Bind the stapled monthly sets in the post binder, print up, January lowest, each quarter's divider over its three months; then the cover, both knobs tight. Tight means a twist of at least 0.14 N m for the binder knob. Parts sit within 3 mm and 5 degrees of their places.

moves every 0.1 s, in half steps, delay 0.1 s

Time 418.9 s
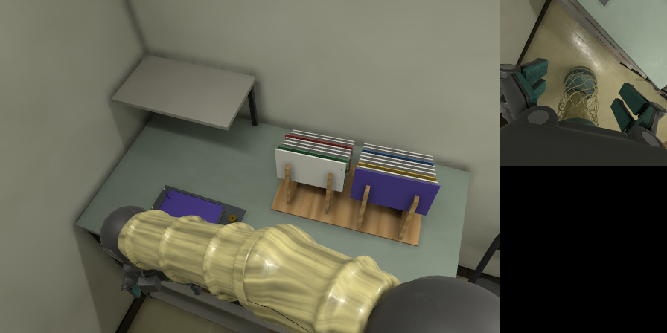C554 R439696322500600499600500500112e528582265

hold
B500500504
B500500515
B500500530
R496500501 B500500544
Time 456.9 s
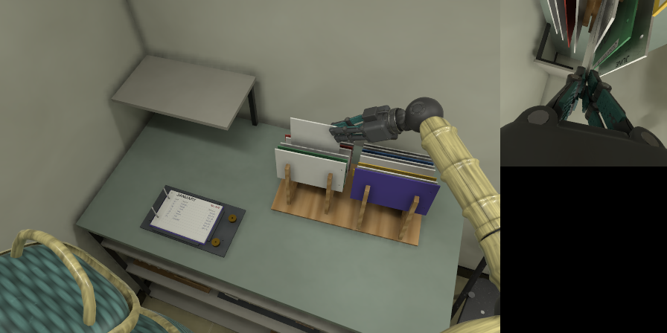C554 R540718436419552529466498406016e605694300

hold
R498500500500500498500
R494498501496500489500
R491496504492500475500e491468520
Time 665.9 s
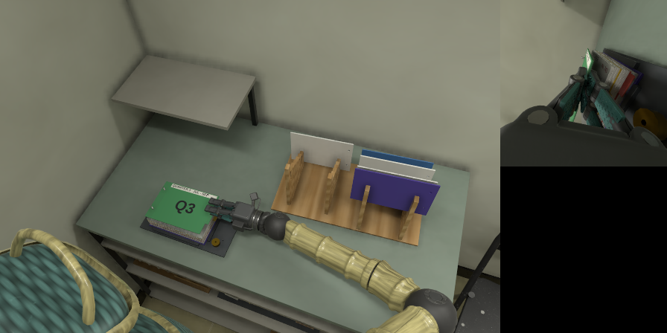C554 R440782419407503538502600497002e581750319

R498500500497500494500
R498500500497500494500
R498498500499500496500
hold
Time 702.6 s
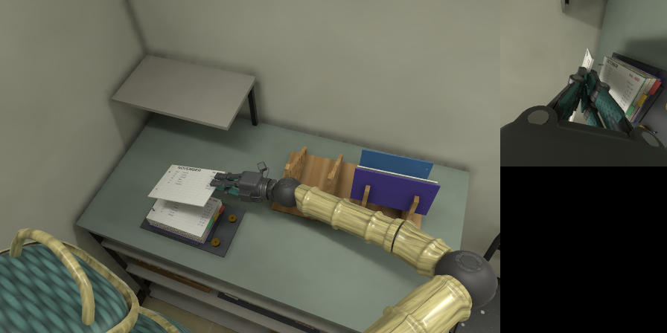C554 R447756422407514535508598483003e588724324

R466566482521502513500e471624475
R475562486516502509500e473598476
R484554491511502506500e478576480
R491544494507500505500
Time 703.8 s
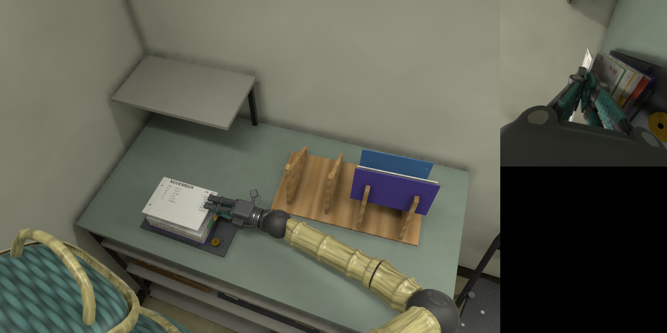C554 R440776419407499537499600499003e581751318

R502508498
R500508498
R498510498
R498510500
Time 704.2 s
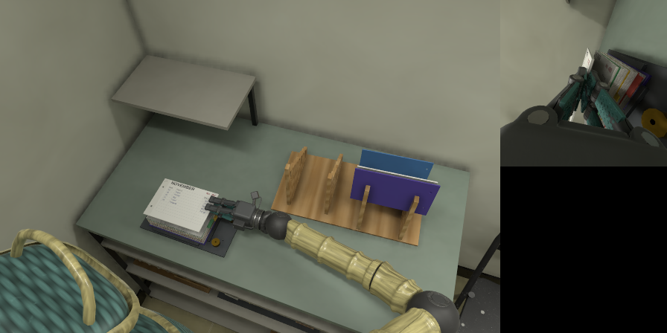C554 R441779418407499538499600499003e581752317

R500508500500500498500
R500504500497500494500
R498500500496500491500
R498498500496500489500
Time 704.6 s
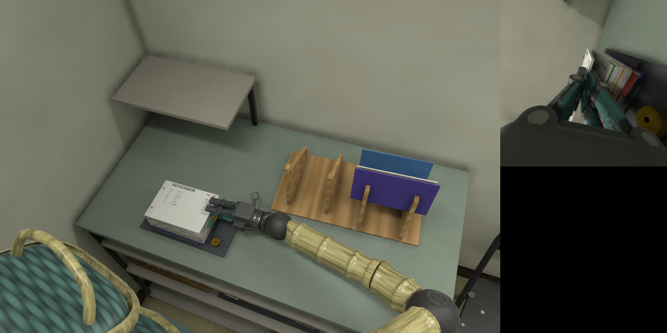C554 R440780418407505538504600497003e582749319

R498498500497500492500
R500498500
R500498500500500500500
hold
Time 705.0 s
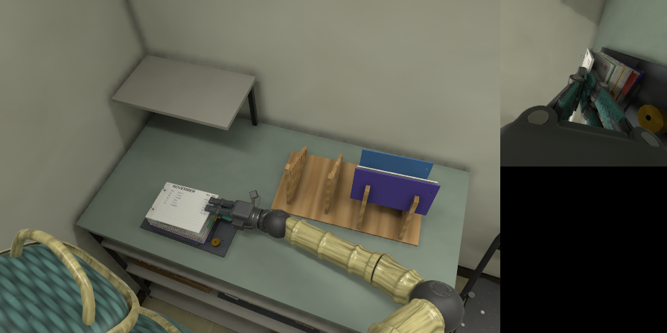C554 R440780418408508538507600496003e583744321

R500500500500500500510
R500500500500500500506
hold
hold
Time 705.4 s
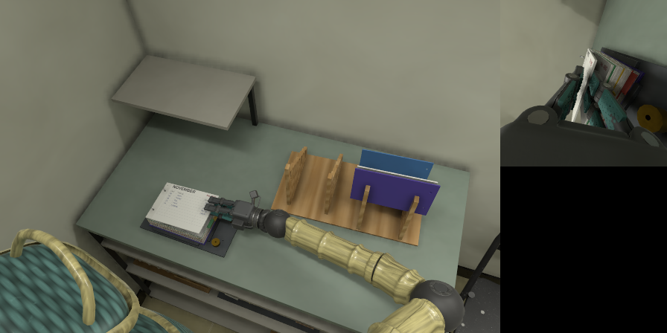C554 R441780418408508538507600496012e583744321

R502500500500500498500
R513498494496500489500
R526496487492500479500
R536488486490500475500
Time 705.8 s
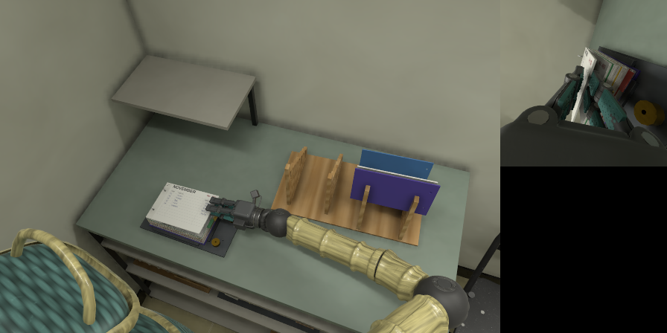C554 R443780417409516537515599493012e586734323

R542480482490500475500e525372518
R556460472492500489500e539408477
R572442459497502507500e555456429
R586442446499504516500e562496394
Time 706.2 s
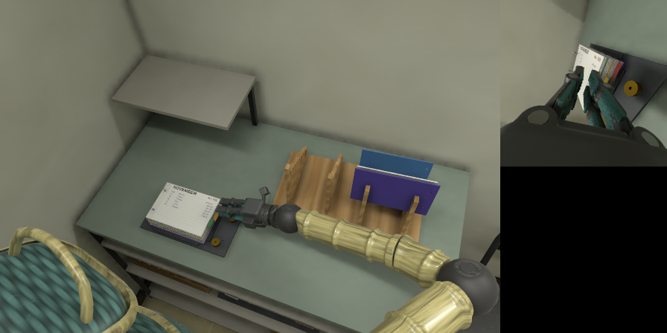C554 R456772411411525537522597487012e595715317

R593452441497506519500
R595464439497506519500
R596468436498506521500
R598472436495508519500
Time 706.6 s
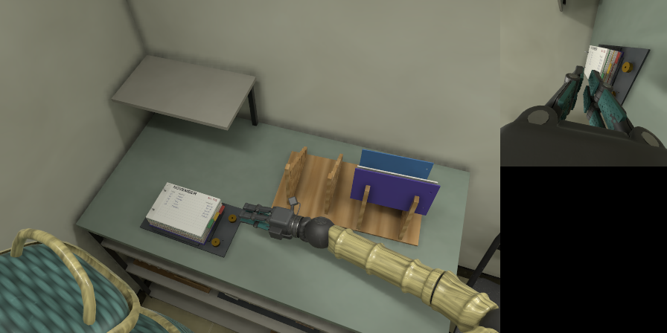C554 R476763397410513542508599485012e606717289

R600472436493508516500
R599470438492510512500
R599470440489510506500
R599468442486512500500
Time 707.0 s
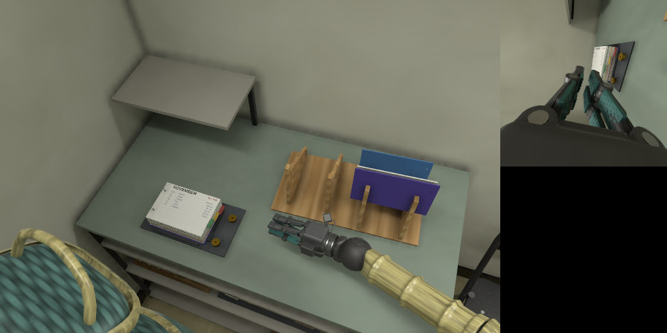C554 R501755381413510549498597477012e612711261

R598464444483514497500
R585466454483512493500
R571470465482512491500e496458409
R562472473482512489500
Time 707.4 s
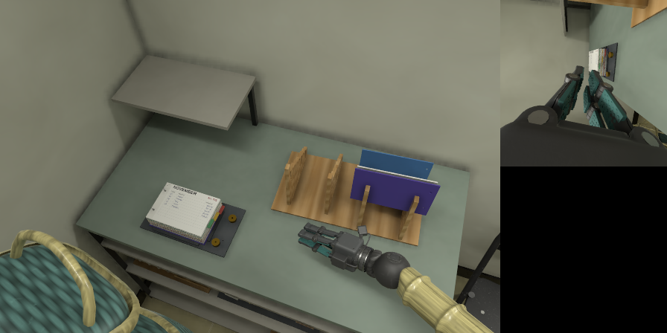C554 R519749372420522556500593464012e613698238

R559472477481512487500
R552472485483512487500
R545474490483512487500
R543474490481512485500
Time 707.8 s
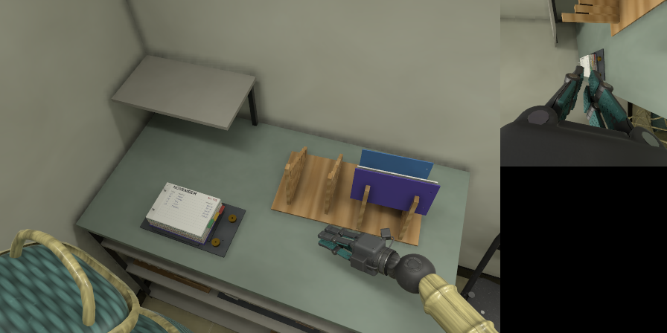C554 R530743368428537559505587452012e611693224

R544472494481512483500
R545468500478516480500
R544468506476518478500
R544462519473522474500
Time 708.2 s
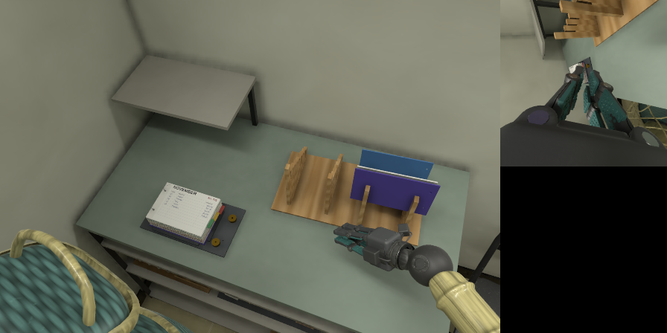C554 R539737367440554559511578439012e609690219

R544460529468526469500
R539458538468528467500
R532460545468528467500
R525462550468528467500
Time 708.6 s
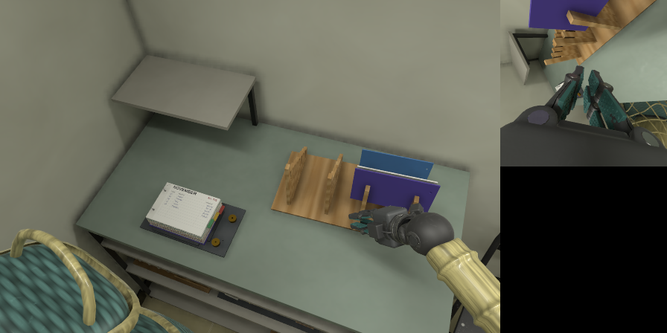C554 R550727376471581551512556418012e611677232

R522464555470530467500
R516468558470530467500
R510472559470530467500e469392633
R507474560470528467500
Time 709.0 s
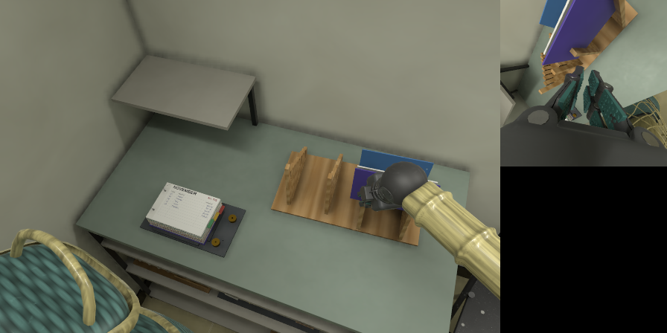C554 R554721388502594534502534406012e607654258

R504478558470528469500
R502480559470530469500
R498482559472530468500e425422639
R496486560472528470500e420438636
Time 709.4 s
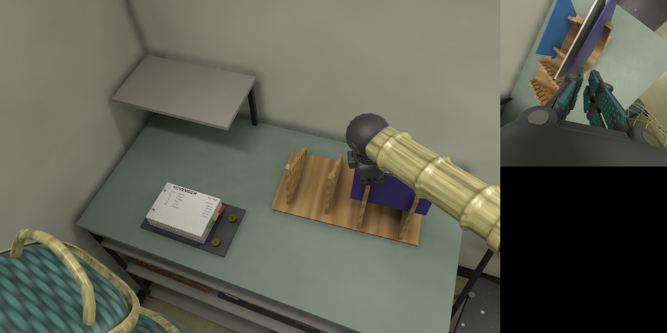C554 R556716399526596513488517402012e594634287

R496492560472528470500e414450635
R495496554475526474500e416466622
R494502546478522478500e427482604
R496510533483518483500e443496581
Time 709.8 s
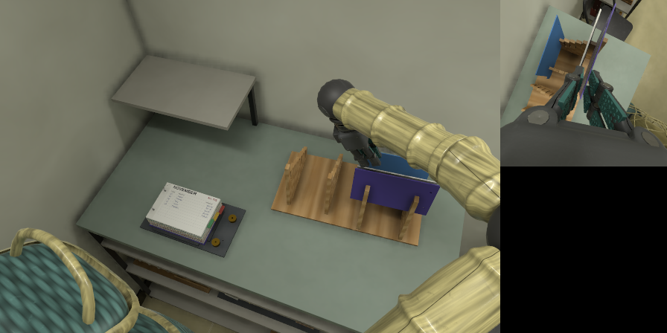C554 R555715412545588486469501405012e577627313

R496518521488512488500e460504560
R496516511495506493500
R497506505
hold
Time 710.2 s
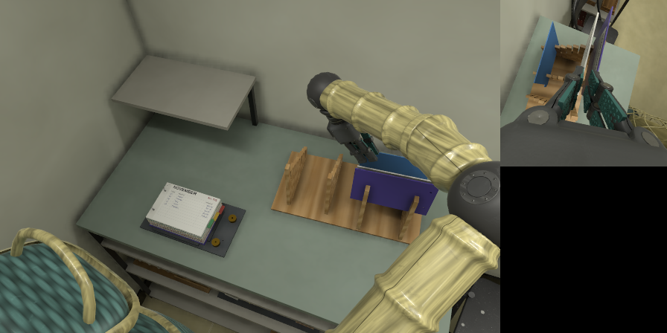C554 R555718414548585481465499406012e572627321

hold
hold
R500522500500498498500
R500544498
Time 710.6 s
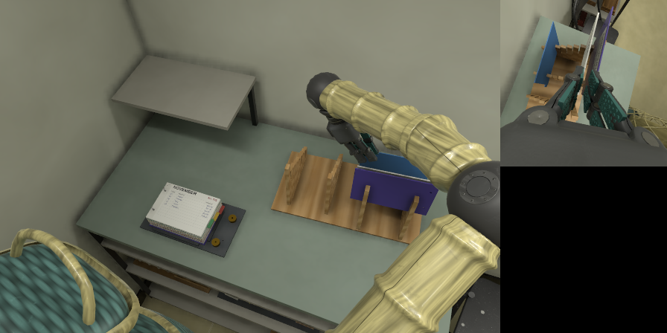C554 R555721414549585481466499406012e572628322

R500552498e506524513
R498552500e508526513
R500550498e506524513
R500542498e504518511
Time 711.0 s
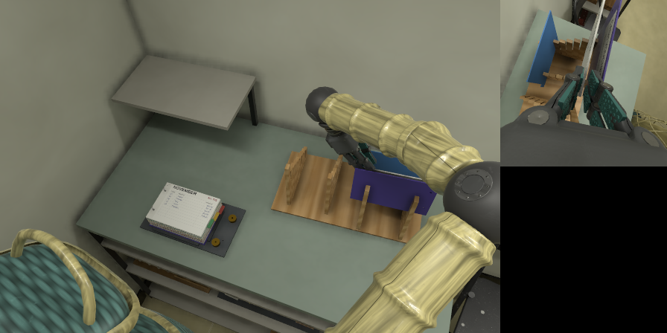C554 R555732414549585481466499406012e573633325

R498524500
R498506500
hold
hold
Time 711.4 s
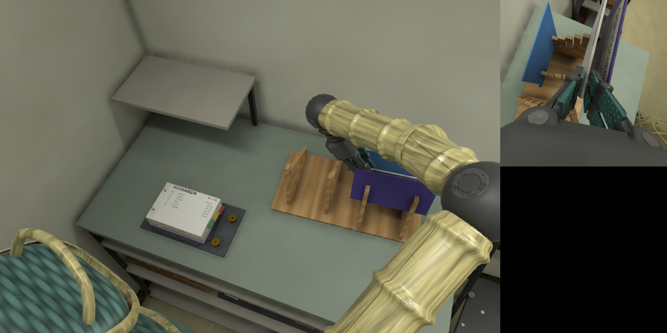C554 R555734414549585481466499406012e573634326

R498500500500500500488
R498500500
hold
hold
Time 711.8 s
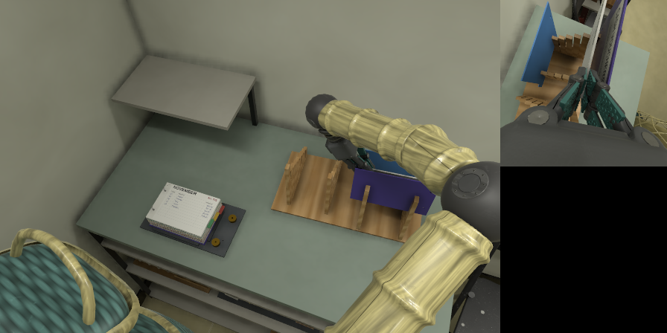C554 R555734414549585481466499406003e573634326

hold
hold
R504472499501500506500
R509442496504500509500e520484462
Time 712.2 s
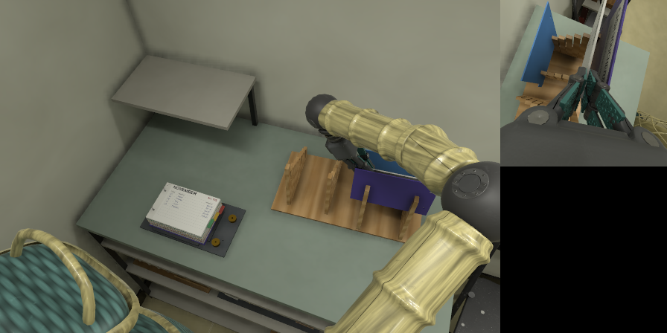C554 R555732414548586482466499406003e573633324

R515412493506500513500e527478444
R519396491507500519500e529476436
R513390494509500527500e534480429
R505396495510500535500e538494430
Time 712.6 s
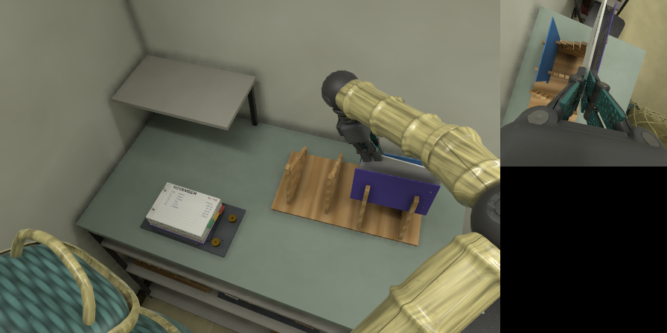C554 R559711412534593487466499406003e580628310

R505410493513500540500e545512431
R509426492516500546500e551526430
R522448488517500550500e557542429
R538464483517500550500e558556429
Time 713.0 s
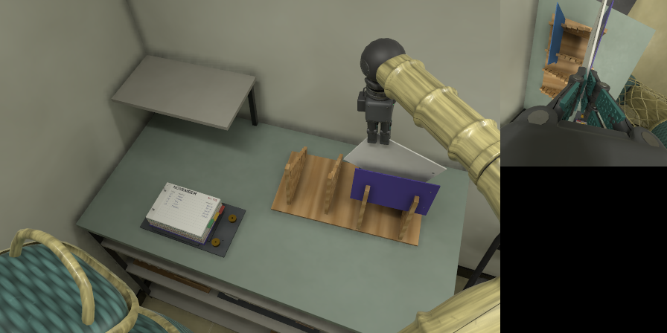C554 R562693410496600501467499406003e591634294

R545476480517500550500e557564429
R547482478515502550500e551568434
R549494477515502550500e548574437
R549512477517500550500e544578439
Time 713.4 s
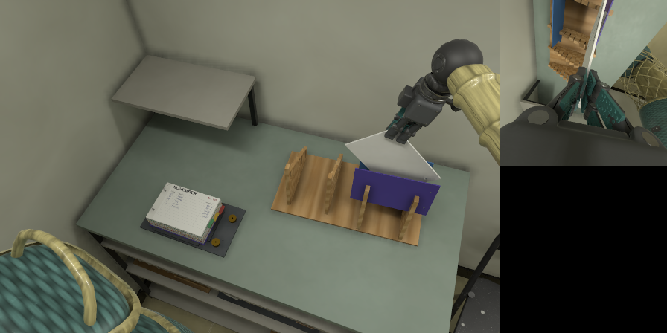C554 R571689405463592512467499406003e602648279

R551522477517500548500e539578444
R551526477516500546500e532576452
R545534480514500542500
R540540485513500538500
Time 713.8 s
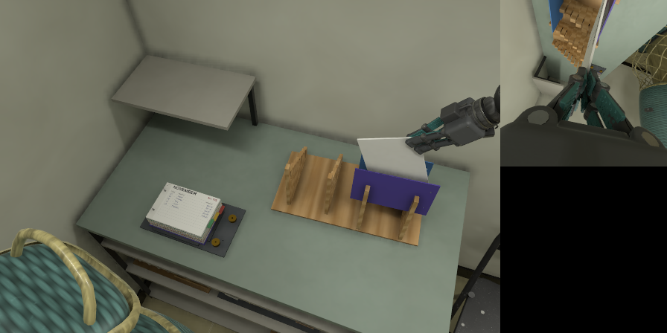C554 R584696400431569523467499405003e609665268

R536540487512500532500
R532538486509500529500
R521534490505500519500
R509528496504500509500
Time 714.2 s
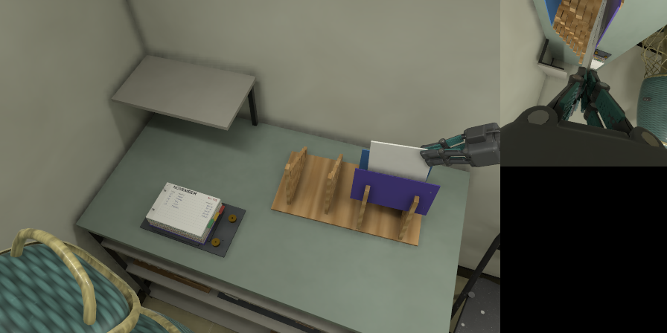C554 R590704398420553527468499405003e612674264

R500516498
R496504499500500500500
hold
hold
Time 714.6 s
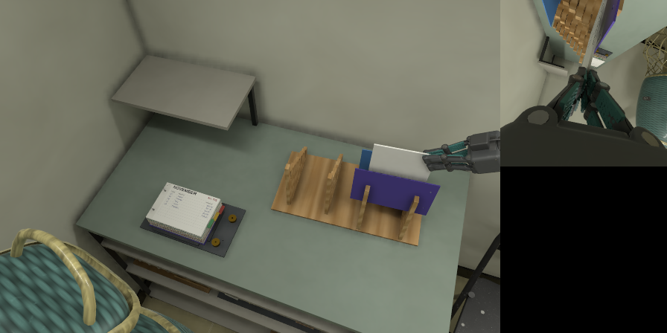C554 R590705398419552528467500405003e612675264

R498502502500500500510
R498502500500500500506
hold
hold
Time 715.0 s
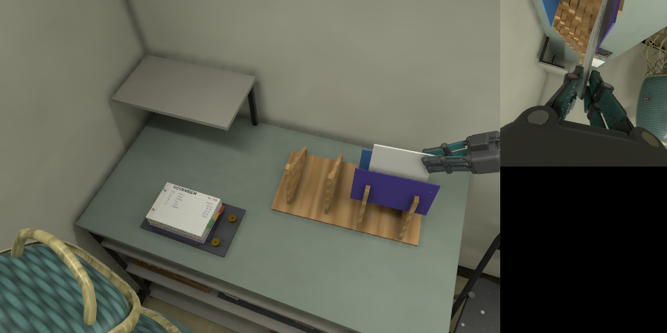C554 R590706398419552528467500405012e612676264

R498498500498500498500
R494496503496500489500
R491496504492500475500e495478509
R485492505487500462500e492466514
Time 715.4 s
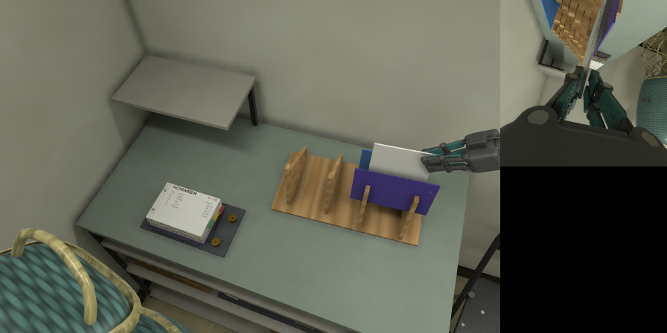C554 R589706398427563525467499405012e611673265

R481492505484500454500
R481490507483500450500
R483490507483500448500
R483490505482500446500e478436536
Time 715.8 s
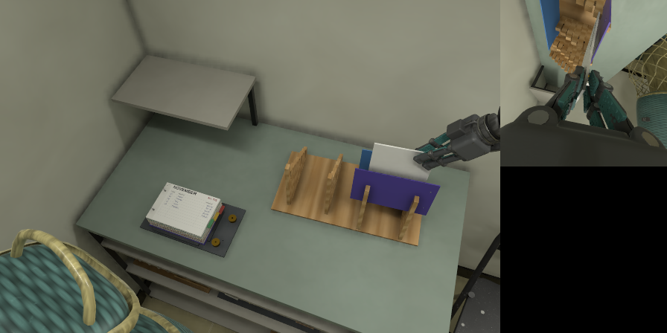C554 R586704399451586516467499406012e608661270

R483492505482500446500e474436539
R483492505483500450500e471436542
R483490507484500454500e471444544
R487492504485500462500
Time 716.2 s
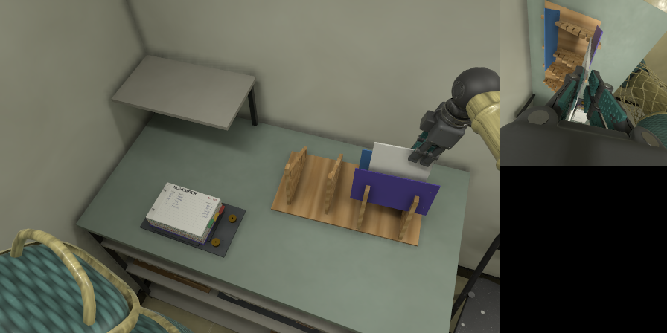C554 R582702401490599503466499406012e602648278

R492496503489498473500
R496496501496498487500
R498498498499500496500
hold
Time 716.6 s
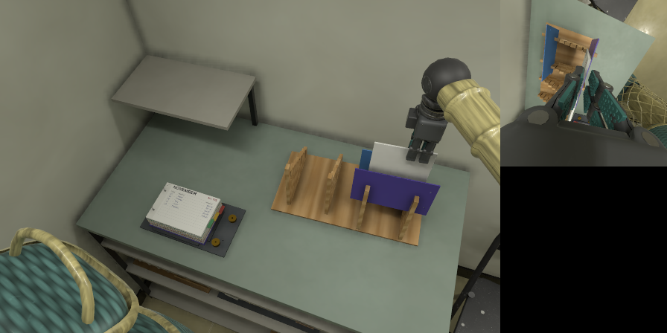C554 R582702401499600499467499406012e600643282

hold
hold
hold
R498500500
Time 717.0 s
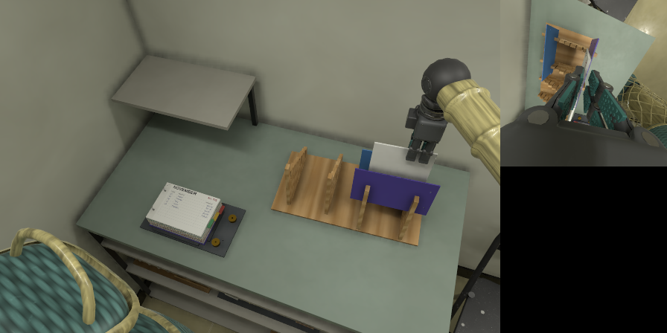C554 R582702401499600499467499406012e600643282

R496500501
hold
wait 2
R498498500500500500488
hold
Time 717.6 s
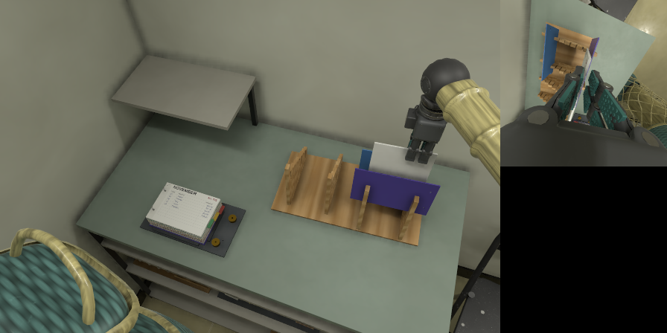C554 R581702401499600499467499406012e600643282

hold
hold
hold
hold
R500472500
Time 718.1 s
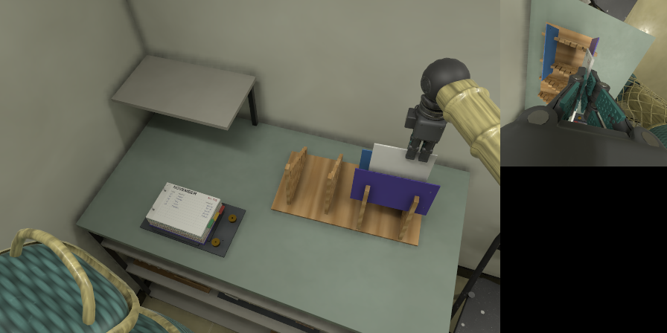C554 R582702401499600499467499406003e600643282

R500442502e492482499
R499412506e485472505
R499394508e479466510
R492388510502498502500e481466505
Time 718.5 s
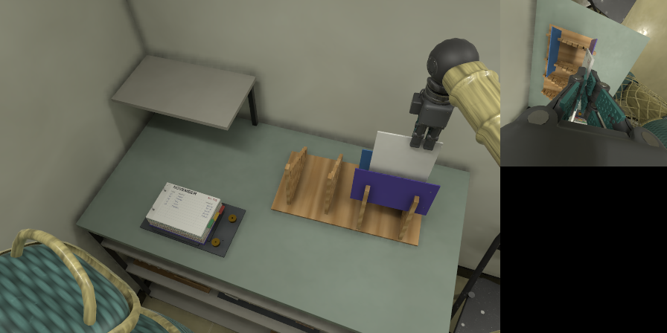C554 R582685402499600499467499406003e597637283

R479402510509494505500e486472499
R453452510521484513500e505500481
R427502513530474521500e525532469
R415534513535470524500e536552461
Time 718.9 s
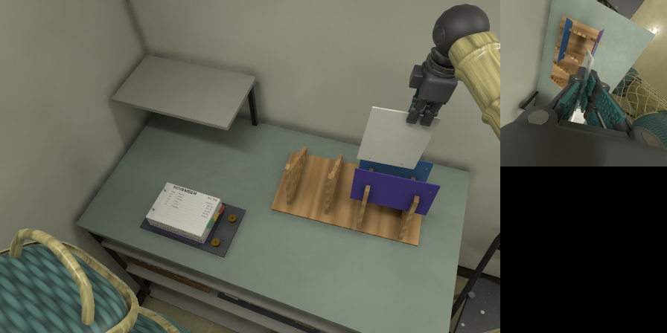C554 R572673404490599513478510403003e597637280

R411544514537470526500e536560463
R406550510535470528500e535566467
R404550507535470528500e532568474
R403554503535468526500e530570476
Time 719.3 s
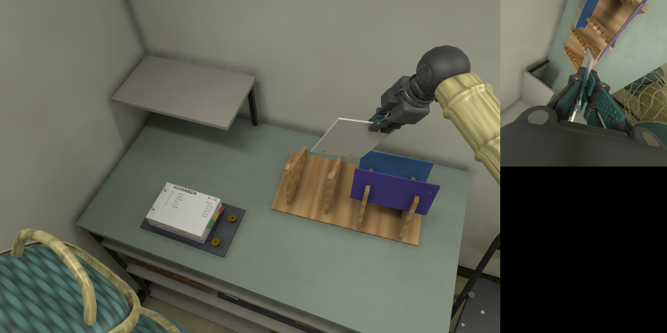C554 R550685407464586535497536407003e604650273

R403558501533468527500e527574483
R401562501533468529500
R396566500533466529500
R396570498533468527500
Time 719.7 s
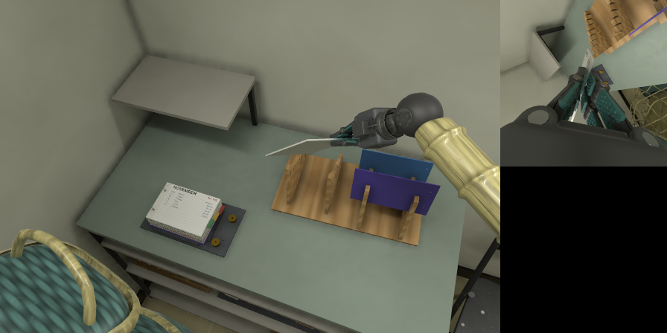C554 R531697408442570542509556418003e609665272

R398572498531470525500e513582518
R404574499530472523500e510588525
R409576502528474521500e504568532
R407580502528476521500e496546543
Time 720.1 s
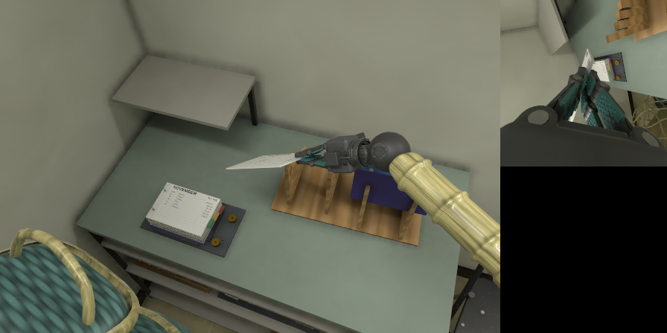C554 R510712408423549541513575435003e610680278

R405580505530478519500e493542550
R405582505529480517500e490550557
R406584507527482516500e484558568
R406582508527486514500e480564571
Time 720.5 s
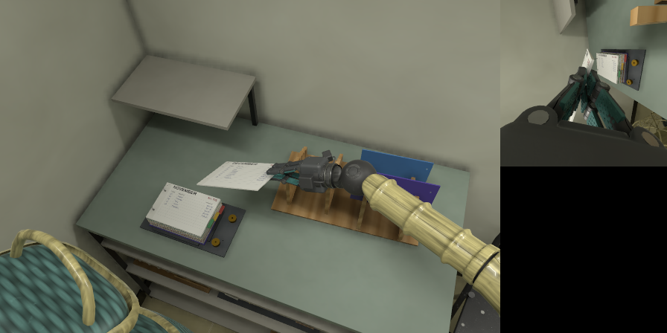C554 R488731410411527536510590457003e608690291

R404580511528488511500e474570572
R400578512526492512500e468580573
R401572513526494510500e464584569
R403574513526496508500e460604560
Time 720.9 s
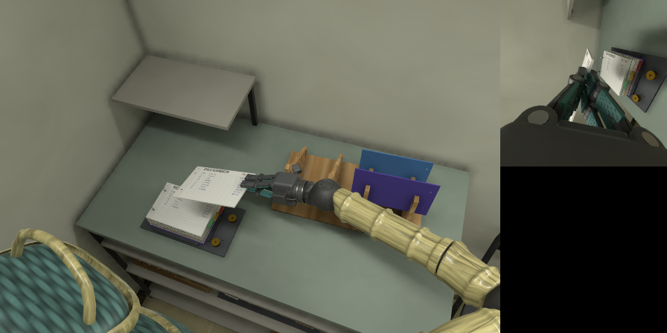C554 R469745413407515534506597475003e601706307

R405570513523498506500e455622546
R413566511519502507500e453628533
R423562512517502505500
R435560510515502503500
